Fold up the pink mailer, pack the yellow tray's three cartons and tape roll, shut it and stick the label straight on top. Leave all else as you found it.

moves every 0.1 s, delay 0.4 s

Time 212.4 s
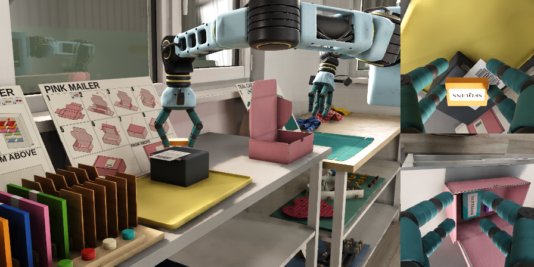C511 R601549613474591468452458422031t519477631i519524632m481523631r481477631e691495638 L489553510499600500401499487042t518529631i519471631m481467631r481533632e533486448

L569501543501477499500r500477494e488490537
L569501543501476498500m500523495e488491542
L569501543501476498500m500523494r500476494e490490551
L568501544501476498500m500524494
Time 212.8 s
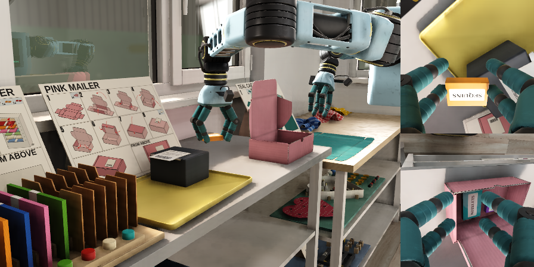C511 R601549613474591468452458422031t519477631i519524632m481523631r481477631e691495638 L512553524499600500408499460042t518529631i519471631m481467631r481533631e532485451

L567501546501478499500r500475493
L564501549501481499500m500525494
L560503553501487499500e506498574
L555504557501492499500m500526493r500474493e513501576
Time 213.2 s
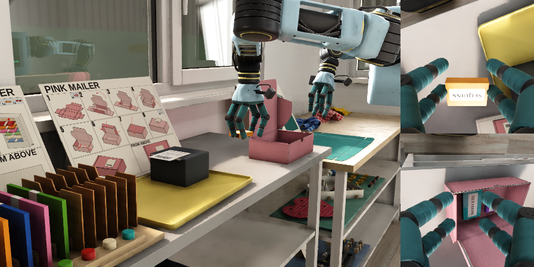C511 R601549613474591468452459422031t519477631i519524632m481523631r481477631e691495638 L535554539499600500423499436042t518529631i519471631m481467631r481532631e528481465

L549505559e519504573
L543507558m500527493r500473492e523509566
L530509556e525512557
L513513551m500528492r500472492
